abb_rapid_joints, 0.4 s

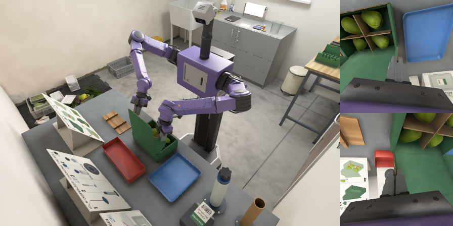R joints 129 39 43 122 -112 -43 90, 547 -105 182, 63 26 -73, -37 93 1, 6. L joints 120 38 60 97 -49 -83 56, 551 157 205, 15 -5 -99, 34 94 0, 2. Torso joints 784. Base. Camera 986 694 1066, -48 -53 -70, -73 68 -1
T_ROB_R: MoveAbsJ [129.4,39.1,43.3,121.6,-111.6,-42.7,90.2], vmax, fine, tool0;
T_ROB_R: g_MoveTo 6.3;
T_ROB_L: MoveAbsJ [120.4,38.0,59.8,97.0,-48.7,-82.6,55.8], vmax, fine, tool0;
T_ROB_L: g_MoveTo 2.1;
Set_torso [784.4];
Set_base [0.0,0.0,0.0];

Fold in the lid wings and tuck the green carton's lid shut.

T_ROB_R: MoveAbsJ [127.8,24.3,48.0,119.2,-103.3,-65.8,124.8], vmax, fine, tool0;
T_ROB_R: g_MoveTo 0.2;
T_ROB_L: MoveAbsJ [124.3,31.2,54.8,96.8,-47.8,-80.4,80.8], vmax, fine, tool0;
T_ROB_L: g_MoveTo 0.0;
Set_base [-0.1,0.0,0.0];
